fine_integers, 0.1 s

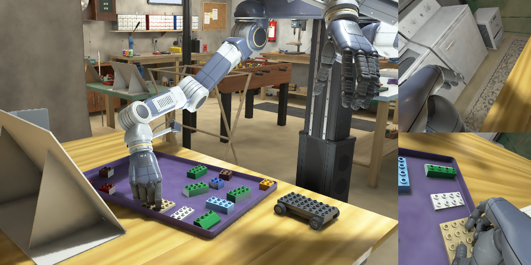R 592 55 980, -12 3 -99, 35 94 -1, 15, tips 17 25 106, 17 67 108, 6 43 70, -10 40 62, -21 40 56. L 406 402 1299, 15 -7 -99, -39 -92 1, 96, tips 15 12 123, 21 -106 124, 4 -106 125, -13 -107 122, -28 -104 102. Base. Camera 1008 854 1426, -54 -80 -27, -83 56 1
59190,5453,98005,-5446,-29689,-195,1498,1734,2546,10648,1724,6741,10754,623,4347,6969,-971,3994,6187,-2074,3951,5614,40591,40172,129893,30313,-6162,2447,9600,1504,1199,12309,2109,-10568,12423,399,-10622,12529,-1254,-10686,12156,-2815,-10439,10221,0,0,0

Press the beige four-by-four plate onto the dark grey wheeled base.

59243,5508,100031,-5459,-29696,-217,18,1782,3122,10434,1824,6041,10554,623,4347,6669,-971,3994,5887,-2026,4025,5467,40612,40193,129891,30323,-6163,2462,9600,1504,1199,12309,2109,-10568,12423,399,-10622,12529,-1254,-10686,12156,-2815,-10439,10221,2,11,0
